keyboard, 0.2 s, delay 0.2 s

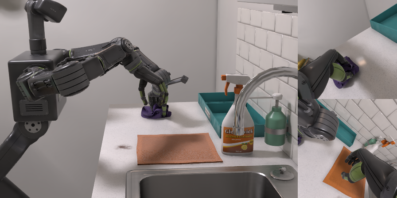R 6 387 1442, -1 100 1, 100 0 6, 34, tips 15 23 124, 21 71 125, 4 72 125, -13 72 122, -28 74 109. L 52 503 1713, 8 98 18, 16 16 -97, 10, tips 15 -27 126, 22 -52 126, 3 -52 126, -13 -49 122, -28 -49 109. Base. Camera 1438, 0 25 97, 100 2 0

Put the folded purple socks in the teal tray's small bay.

R> x1 L> r5 w1 x10 thumb 0 -6 -3 index 0 3 -1 middle 0 1 0
